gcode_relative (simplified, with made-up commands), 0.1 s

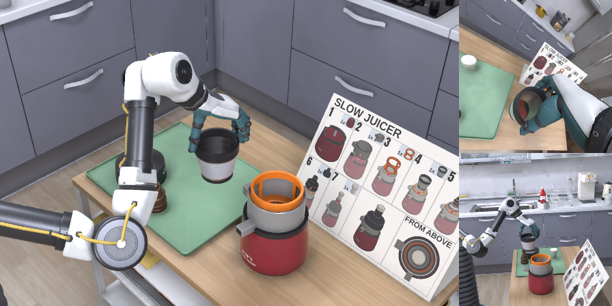R 466 -517 291, 0 0 -100, 82 -57 0, 90, tips 15 -10 124, 21 94 125, 4 96 126, -13 91 121, -28 91 109. Base. Camera -437 -956 1049, 71 32 -62, 41 -91 0

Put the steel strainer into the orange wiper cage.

G91 G1 X1.3 Y-20.3 Z11.9 A0.0 B0.0 C0.0 S75.2
